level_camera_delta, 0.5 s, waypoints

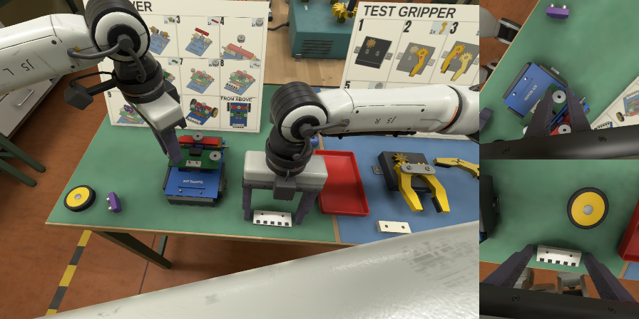R 71 458 166, -1 98 -18, 100 0 -8, 98. L -147 392 283, 0 100 0, -68 0 74, 24. Base. Head -11 56. Camera 471, 0 83 56, 100 0 0

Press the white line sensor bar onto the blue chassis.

R500500500500500500471 L500500500500500500515 B500500500
